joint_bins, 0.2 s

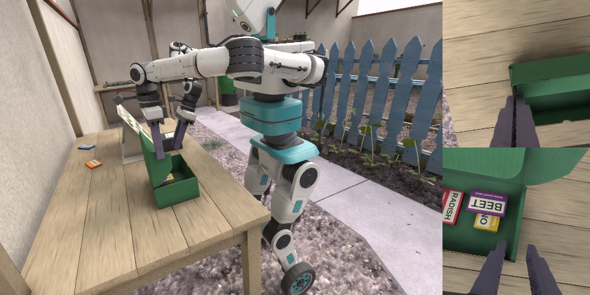R joints 111 31 -124 126 -118 64 -78, 448 -123 132, 44 0 -90, 2 -100 1, 32. L joints 103 19 -103 73 -76 85 -128, 546 104 205, 1 0 -100, 0 -100 0, 2. Torso joints 379. Base. Camera 616 808 510, -35 -85 -40, -91 41 -8

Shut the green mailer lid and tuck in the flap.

146 133 141 105 198 131 60 143 128 128 128 128 128 128 128 0 128 128 128 128
